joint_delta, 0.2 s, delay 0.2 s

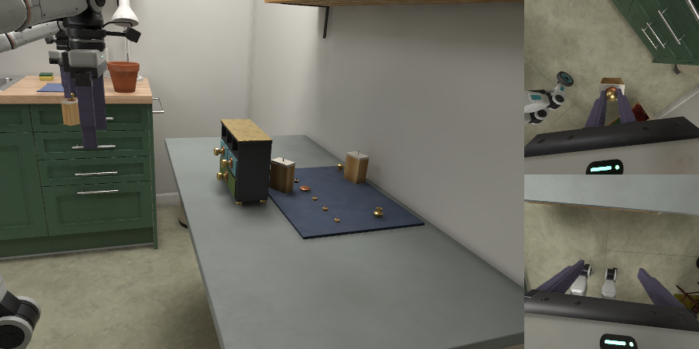R joints 116 27 -92 95 -66 97 -111, 430 -96 261, 0 0 -100, 0 -100 0, 128. L joints 88 104 -70 69 84 -107 -66, 218 730 183, 0 0 -100, 50 86 0, 23. Torso joints 323. Base. Camera 572 -954 497, 23 90 -36, 97 -22 6

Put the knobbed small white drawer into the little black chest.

R500501500502500499501500 L503507496514509506497488 B500500500
